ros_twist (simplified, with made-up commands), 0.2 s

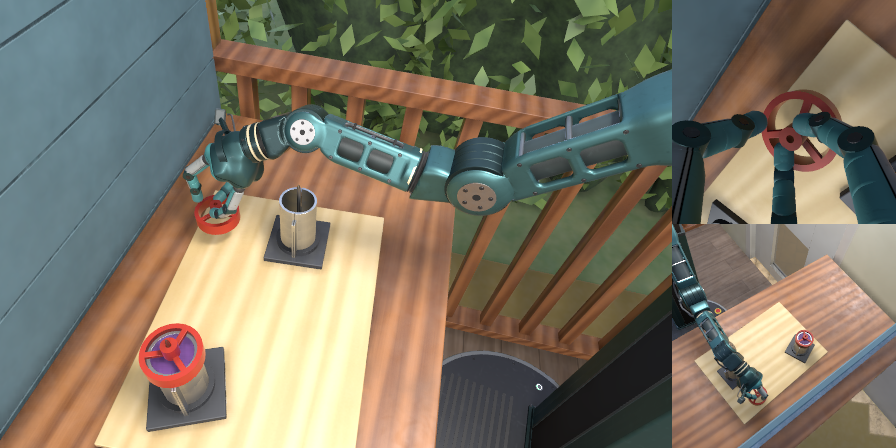R 747 81 101, 42 15 -89, -84 -30 -45, 24, tips 0 -25 152, 15 9 155, -16 9 155. Base. Camera 371 549 711, 19 -63 -75, -93 -36 6

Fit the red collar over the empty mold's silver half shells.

twist: {linear: {x: -0.085, y: -0.018, z: 0.149}, angular: {x: -0.01, y: 0.00, z: 0.68}}
gripper: {position: 0.010}
thumb: {thumb_x: 0.000, thumb_y: 0.000, thumb_z: 0.000}
index: {index_x: 0.000, index_y: 0.000, index_z: 0.000}
middle: {middle_x: 0.000, middle_y: 0.000, middle_z: 0.000}
cmd_vel: {linear: {x: 0.000, y: 0.000}, angular: {z: 0.00}}
